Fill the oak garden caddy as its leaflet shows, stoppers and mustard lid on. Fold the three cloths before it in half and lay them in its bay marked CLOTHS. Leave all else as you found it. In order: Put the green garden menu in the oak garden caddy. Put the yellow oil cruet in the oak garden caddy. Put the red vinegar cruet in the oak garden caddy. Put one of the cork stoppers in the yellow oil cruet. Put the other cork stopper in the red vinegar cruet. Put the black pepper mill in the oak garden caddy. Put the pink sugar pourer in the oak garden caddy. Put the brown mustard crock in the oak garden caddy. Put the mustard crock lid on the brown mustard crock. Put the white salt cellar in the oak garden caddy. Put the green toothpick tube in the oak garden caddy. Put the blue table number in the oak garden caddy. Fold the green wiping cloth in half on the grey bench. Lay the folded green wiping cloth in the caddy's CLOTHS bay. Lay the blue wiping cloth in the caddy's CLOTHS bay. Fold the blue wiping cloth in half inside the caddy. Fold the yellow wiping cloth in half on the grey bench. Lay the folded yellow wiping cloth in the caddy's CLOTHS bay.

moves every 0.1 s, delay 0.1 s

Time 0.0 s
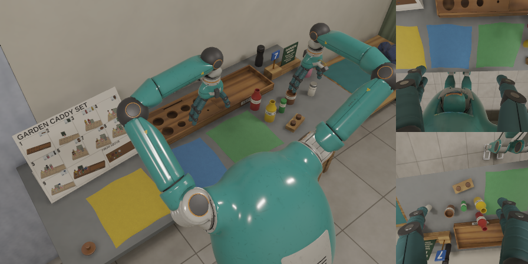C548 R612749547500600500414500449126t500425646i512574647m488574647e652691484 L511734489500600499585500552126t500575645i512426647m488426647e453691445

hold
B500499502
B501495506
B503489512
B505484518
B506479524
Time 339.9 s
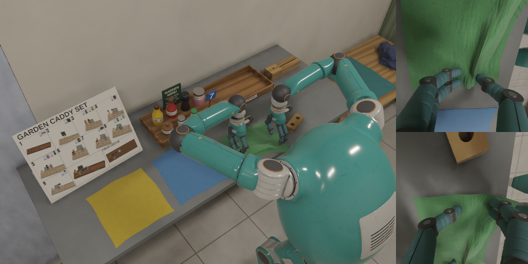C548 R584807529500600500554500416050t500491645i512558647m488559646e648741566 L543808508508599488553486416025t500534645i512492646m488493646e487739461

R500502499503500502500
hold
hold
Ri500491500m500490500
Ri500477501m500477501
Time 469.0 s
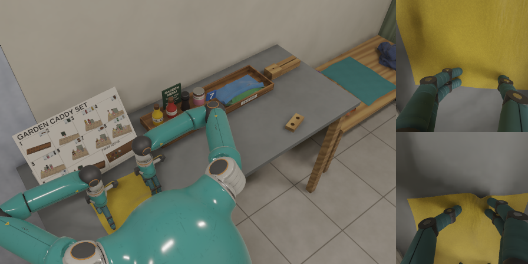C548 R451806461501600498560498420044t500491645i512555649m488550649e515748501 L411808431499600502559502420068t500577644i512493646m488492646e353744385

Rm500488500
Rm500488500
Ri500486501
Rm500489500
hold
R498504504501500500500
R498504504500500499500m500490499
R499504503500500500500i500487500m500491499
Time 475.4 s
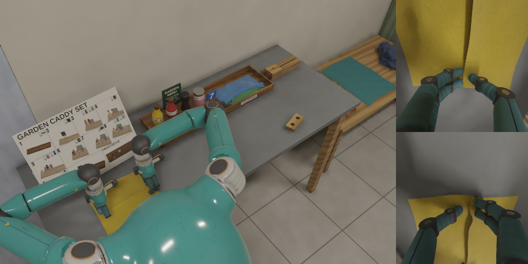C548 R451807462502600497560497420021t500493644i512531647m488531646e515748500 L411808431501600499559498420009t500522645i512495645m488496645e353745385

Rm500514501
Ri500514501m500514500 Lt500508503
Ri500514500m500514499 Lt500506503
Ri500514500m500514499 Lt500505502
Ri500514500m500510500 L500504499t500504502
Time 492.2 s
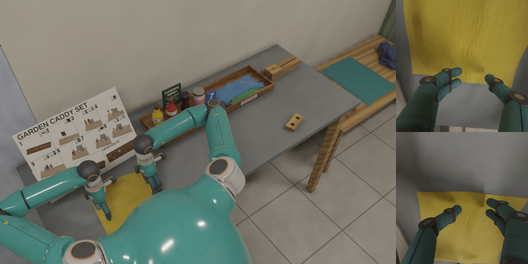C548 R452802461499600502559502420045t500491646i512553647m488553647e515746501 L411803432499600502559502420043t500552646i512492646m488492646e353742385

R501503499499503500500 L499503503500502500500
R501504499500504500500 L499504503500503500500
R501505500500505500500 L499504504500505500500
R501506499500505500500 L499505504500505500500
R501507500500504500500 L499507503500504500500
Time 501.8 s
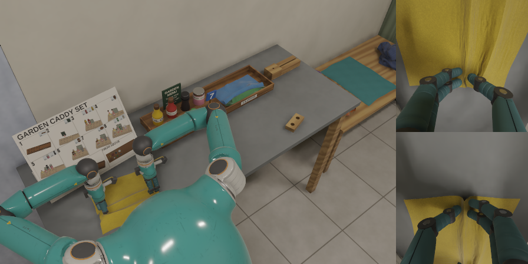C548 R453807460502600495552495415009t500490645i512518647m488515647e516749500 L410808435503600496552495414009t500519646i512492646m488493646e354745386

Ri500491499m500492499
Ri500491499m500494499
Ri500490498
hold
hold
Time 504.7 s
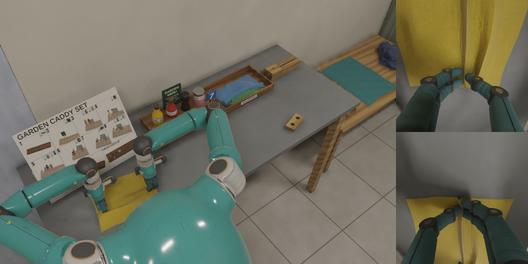C548 R452806460501600496552496415000t500491647i512506647m488507648e516749500 L410808435504600495551494414003t500515647i512493647m488495647e354745387

R501503500t500506497i500496498m500494497 Li500503500m500501500
Rt500514494i500491496m500489495 Lt500489496i500506497m500506497
Rt500522490i500486493m500485492 Lt500481492i500511494m500511494
Rt500523488i500484492m500483491 Lt500476488i500516492m500515492
Lt500478489m500512494
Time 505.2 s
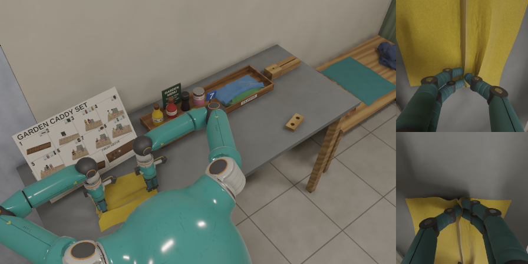C548 R453806460502600496552496415000t500492646i512505647m488505647e516749500 L410808435504600495551494414000t500512646i512493646m488499645e354745387

Rt500521489 Li500516493
Lt500480490
R501502501
L500503499
R501500501 L500501499
R501498501 L500499499500500501500
R501496501 L500497498
R500493501501501500500 L500494498500500501500
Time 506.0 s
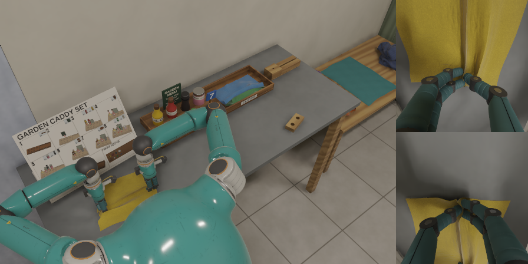C548 R453806460502600496552496415000t500492646i512505647m488505647e516749500 L410807435504600495551494414000t500511645i512495646m488499645e354745387

R500491500 L499491499501500501500
R501490500501500500500 L499490499501500501500
R501489501501500500500 L499489499501500501500
R501489501502501500500 L499489499501500501500
R501489501 L499489499501500502500
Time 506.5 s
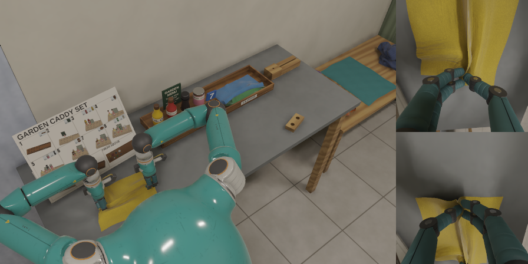C548 R452801460501600498551497414000t500492646i512505647m488505647e515746501 L410802435502600497551496414000t500510645i512496646m488499645e353742386

R501489501501500500500e500490501 L499490499
R501491501501500500500e500490501 L499491499501500501500
R501493501 L499492499
R501494500 L499494499
L499496500500500501500
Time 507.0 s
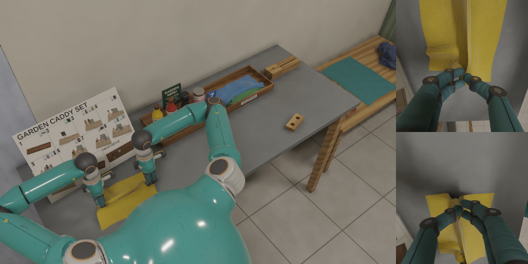C548 R452796460501600499551499414000t500492646i512505647m488505647e515742501 L410797435501600499551499414000t500510645i512496646m488499645e353739387

R501498501 L499498500
hold
L499500499500500500500
hold
hold
R501497501 L499498499
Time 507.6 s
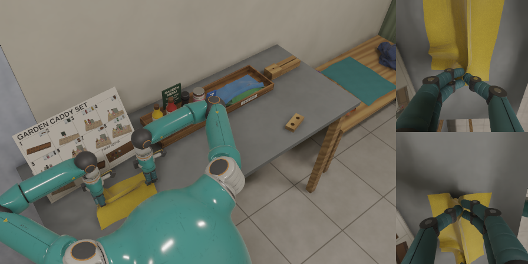C548 R452795460501600499551499414000t500492646i512505647m488505647e515742501 L410796435500600499551499414000t500510645i512496646m488499645e353739387

R501495501 L499495499
R501491500501500500500 L499491499
R501487500 L499487499
R501482501 L499482500
R500479501 L499479500
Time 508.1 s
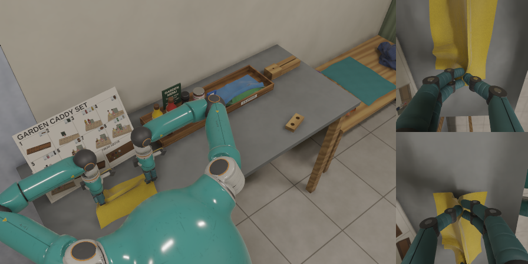C548 R452791460500600500551500414000t500492646i512505647m488505647e514739501 L410792435500600499551499414000t500510645i512496646m488499645e353736387

R500478501 L499478499
R499478501 L499478498e500484498
R498478502502499501500 L499478498502501502500
R498478502505498503500 L500478497505502503500
R498479502506498504500 L500479496505502504500
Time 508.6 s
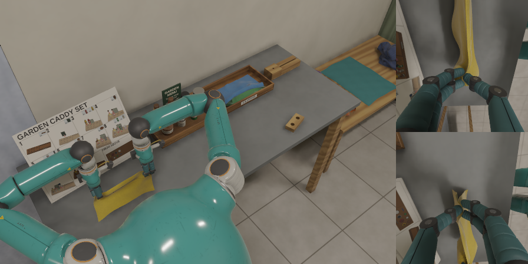C548 R452779461499600502552502415000t500492646i512505647m488505647e513732501 L410780435498600502551502414000t500510645i512496646m488499645e353728386

R497479503506498504500 L499479495505502504500
R497482503505498503500 L499481496504502504500
R498484502504498502500 L499484497504502503500
R499489502503498502500 L499489497503502502500
R499494502502499501500 L499494498
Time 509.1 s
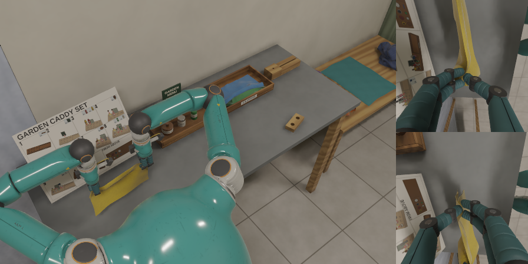C548 R450769462492599511555513417000t500492646i512505647m488505647e512726500 L410771433493599511547513413000t500511645i512496646m488499645e353722384

R500497501 L499497499500500501500
hold
R501500501
hold
hold
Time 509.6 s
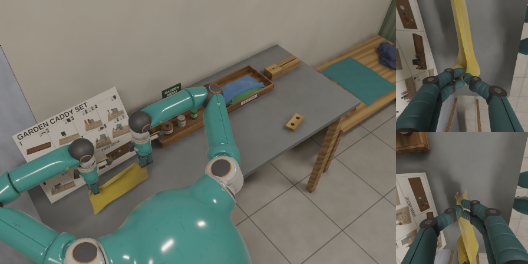C548 R450768462492599512555514418000t500492646i512505647m488505647e512726500 L410769433492599511547514413000t500511645i512496646m488499645e354722384

hold
hold
hold
hold
hold
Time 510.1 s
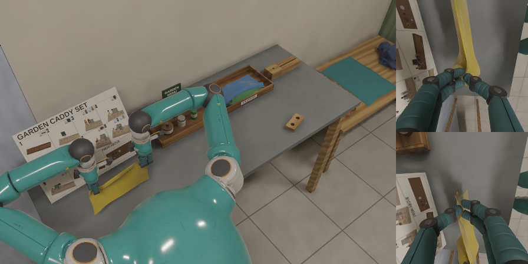C548 R450768462492599512555514418000t500492646i512505647m488505647e512726500 L410769433492599511547514413000t500511645i512496646m488499645e354722385

hold
hold
hold
hold
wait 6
B500498500
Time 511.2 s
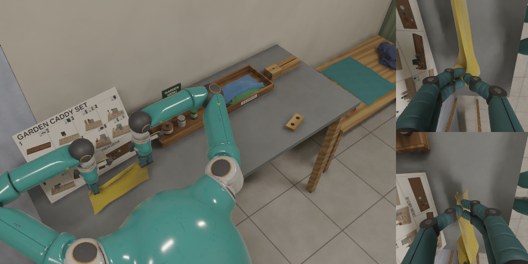C548 R450768462492599512555514418000t500492646i512505647m488505647e512726500 L410769433492599511547514413000t500511645i512496646m488499645e354722385

B500496500
B500494500
B500493500
B500491500
B501489500
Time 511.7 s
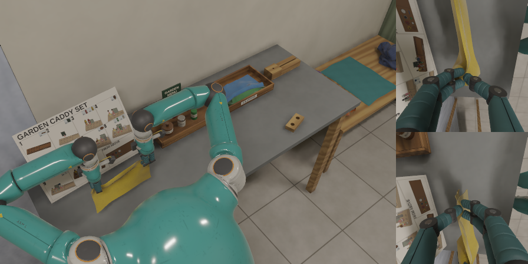C548 R452768464492599512555514418000t500492646i512505647m488505647e515726502 L412769435492599511547514413000t500511645i512496646m488499645e356722386

B501487500
B500485500
B500483500
B500481500
B501480499
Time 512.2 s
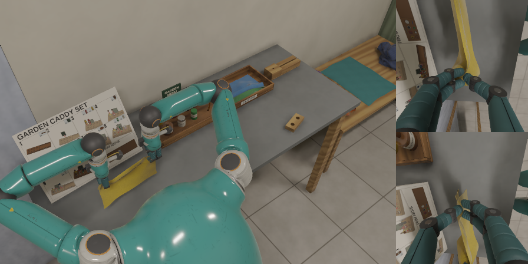C548 R459768469492599512555514418000t500492646i512505647m488505647e521726507 L419769440492599511547514413000t500511645i512496646m488499645e363722392

B501478499
B501476500
B500475500
B500473500
B501472500
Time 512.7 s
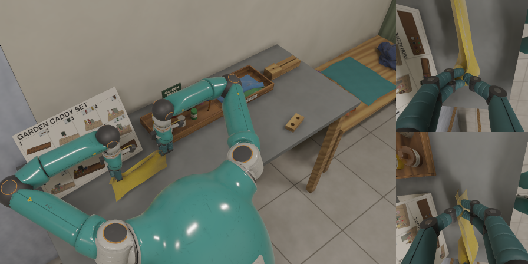C548 R469768477492599512555514418000t500492646i512505647m488505647e532726515 L429769448492599511546514413000t500511645i512496646m488499645e373722400

B501471500
B501469499
B501467499
B501466500
B501466500
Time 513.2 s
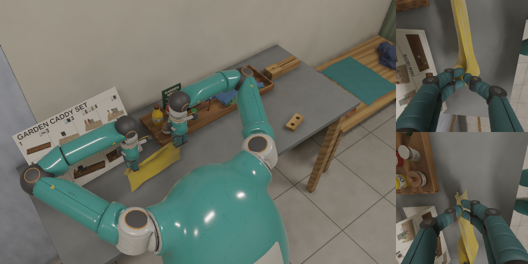C548 R483768487492599512555514418000t500492646i512505647m488505647e546726526 L443769459492599511546514412000t500511645i512496646m488499645e387722410

B501465500
B501464500
B501463500
B501462499
B501461499
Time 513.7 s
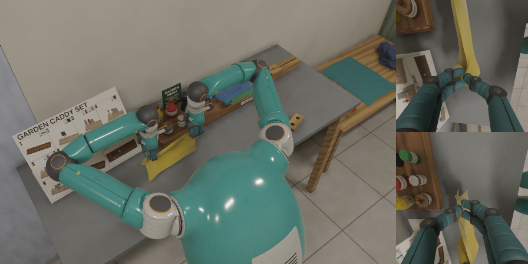C548 R499768499492599512555514418000t500492646i512505647m488505647e561726538 L459769471492599511546514412000t500511645i512496646m488499645e402722423

B501460500
B501460500
B501460499
B501459499
B501459500
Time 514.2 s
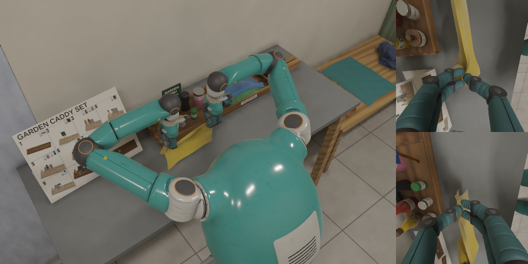C548 R516768513492599512555514418000t500492646i512505647m488505647e579726551 L476769484492599511546514412000t500511645i512496646m488499645e420722436

B501459500
B501459500
B501459499
B501459499
B501459500
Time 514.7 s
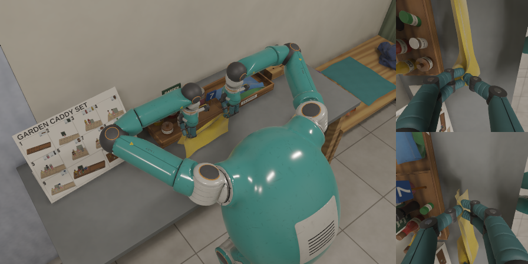C548 R534768526492599512555514417000t500492646i512505647m488505647e597726564 L494769498492599511546514412000t500511645i512496646m488499645e437722450

B501459500
B501460500
B501460499
B501461499
B501462500
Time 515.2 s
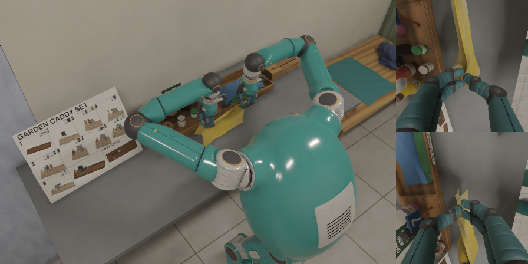C548 R551768539492599512554514417000t500492646i512505647m488505647e614726577 L511769511492599511546514412000t500511645i512496646m488499645e455722463

B501463500
B501463500
B501464499
B501465500
B501466500
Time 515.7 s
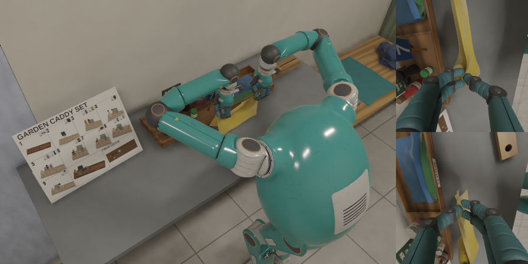C548 R567768551492599512554514417000t500492646i512505647m488505647e630726589 L527769523492599511546514412000t500511645i512496646m488499645e470722475

B501467500
B501469499
B501470499
B501472500
B501473500
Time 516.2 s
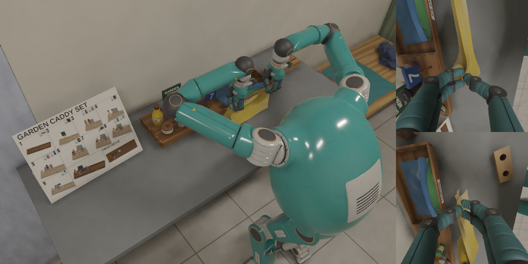C548 R581768562492599512554514417000t500492646i512505647m488505647e643726599 L540769533492599511546514412000t500511645i512496646m488499645e484722485

B501474500
B500476500
B500478500
B500479500
B501481500
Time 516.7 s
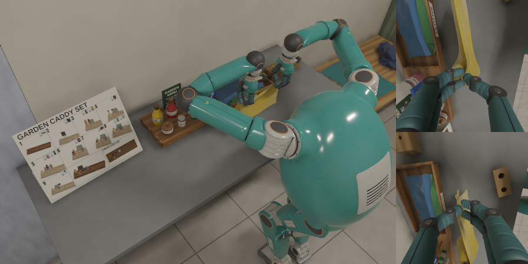C548 R591768569492599512554514417000t500492646i512505647m488505647e654726607 L551769541492599511546514412000t500511645i512496646m488499645e494722493

B501483499
B501484499
B500486500
B500488500
B500490500
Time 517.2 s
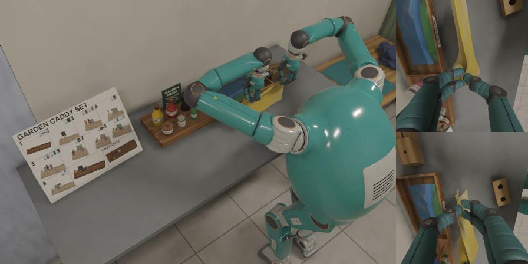C548 R598768574492599512554514417000t500492646i512505647m488505647e660726612 L557769546492599511545514412000t500511645i512496646m488499645e500722498

B500492500
B500494500
B500496500
hold
hold
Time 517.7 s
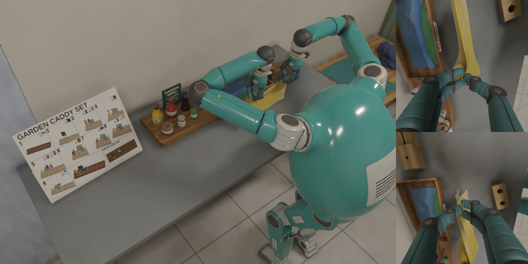C548 R600768576492599512554514417000t500492646i512505647m488505647e663726613 L560769548492599511545514412000t500511645i512496646m488499645e503722500

hold
R500500500500500500500 L500500500
hold
hold
hold
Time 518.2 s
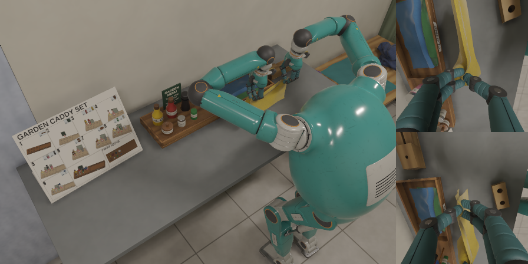C548 R600768576492599512554514417000t500492646i512505647m488505647e663726613 L560769548492599511545514412000t500510645i512496646m488499645e503722500

hold
hold
hold
hold
hold
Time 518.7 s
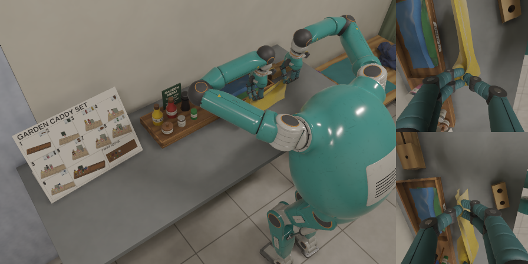C548 R600768576492599512554514417000t500492646i512505647m488505647e663726613 L560769548492599511545514412000t500510645i512496646m488499645e503722500

hold
hold
hold
R500502501 L499502500
R499504502 L498504501
R497507504499500499500 L496507503499499499500
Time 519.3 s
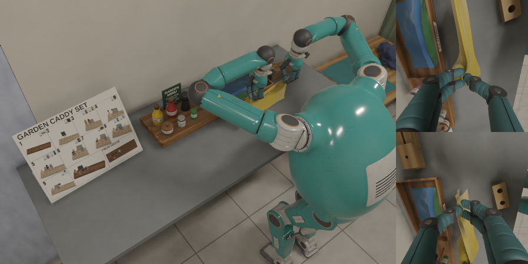C548 R599769576492599512554514417000t500492646i512505647m488505647e663726613 L560770548492599511545514412000t500510645i512496646m488499645e503722500

R496510506 L495510505499498499500
R495513507498499498500 L494513507498498499500
R494515508498499498500 L494515508498498498500
R493516508498499499500 L493515508498498498500
R493515508498500499500 L492515508498498498500
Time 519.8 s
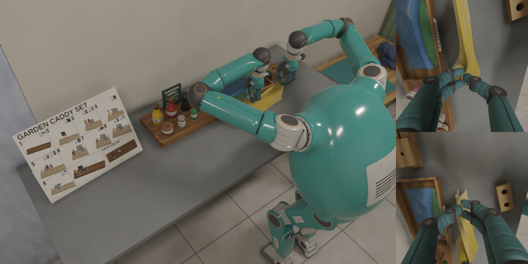C548 R597775579494599509556511418000t500492646i512505647m488505647e662731614 L557776551494599508549510413000t500510645i512496646m488499645e502727500

R493514510498500498500 L492513510498498498500
R492513511498499498500 L491512511499498499500
R490510512498499499500 L490510512499497499500
R490507513498500499500 L490508513498498499500
R490506514499500499500 L490505514498498499500
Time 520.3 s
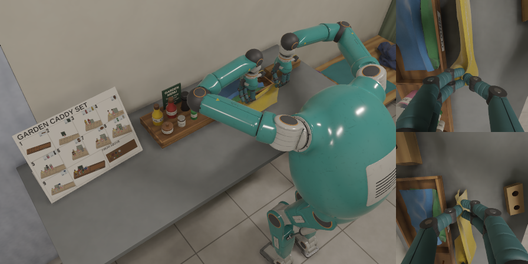C548 R592781585497600505557506418000t500492646i512505647m488505647e660735614 L552782557497600505553506415000t500510645i512496646m488499645e502731501

R490505514499499499500 L490504514499498499500
R489503514499499499500 L489503514499498499500
R489503514499500499500 L489503514499498499500
R489503515499500499500 L489503514499498499500
R489503515 L489503514499499499500
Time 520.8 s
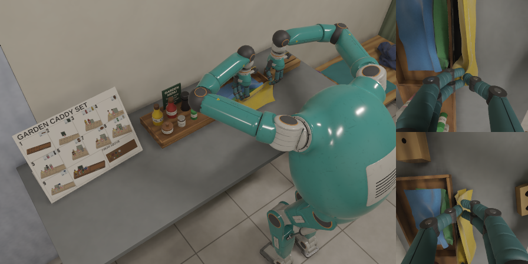C548 R586783592499600502557502418000t500492646i512505647m488505647e657736613 L547784564499600502556502417000t500510645i512497646m488499645e503733504

R490503514499499499500 L490503514499499499500
R490503514498499499500 L490503514499499499500
R489503515498500499500 L489502515499499499500
R489503515 L489502515498499499500
R490503514499500499500 L490502514498500499500
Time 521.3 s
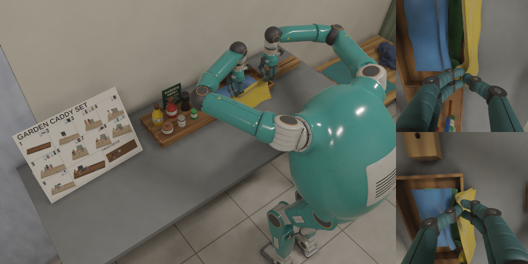C548 R581785600501600499558498418000t500492646i512505647m488505647e653737612 L541786572501600499558499418000t500510645i512497646m488499645e506734507

R490502514499500499500 L490502514
R489502515499500499500 L489502515499500499500
R489503515499500499500 L489503515499500499500
R490503515498500499500 L490503515499500499500
R490503515498500499500 L490503514498500499500
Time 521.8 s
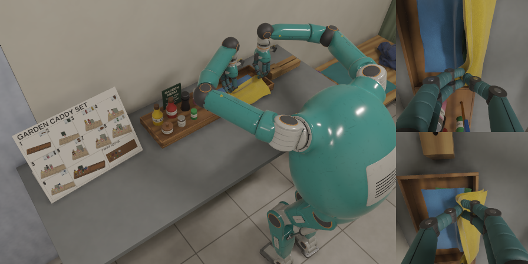C548 R575786608503600496558495419000t500492646i512505647m488505647e647738611 L536787580503600496558495419000t500510645i512497646m488499645e509735512

R490503515499500499500 L489503514
R490503514 L489503514499500499500
R490503514499500499500 L490503514
R489503514 L490503514499500500500
R489504515 L490503515499500500500
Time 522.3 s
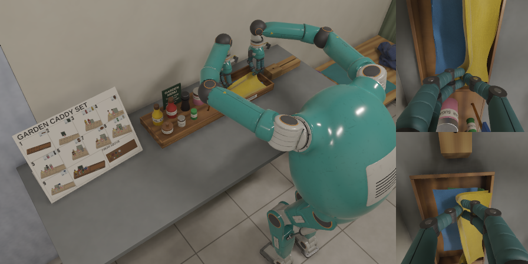C548 R570788615505600493558491419000t500492646i512505647m488505647e639738608 L530789587505600493558492419000t500510645i512497646m488499645e514736519

R490504515500500500500 L490503515499500499500
R491504513499500499500 L491503513
R493502511 L492503510
R495501508 L494502507
R497501505 L497501505500500500500
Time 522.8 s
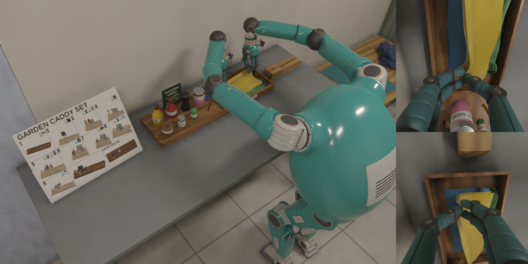C548 R565789622506599491558489419000t500492646i512505647m488505647e632738605 L525791594506599492558490419000t500510645i512497646m488499645e519736524

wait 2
R500500500
hold
L499500500
R500501500 L499501500
R499502501 L499502500
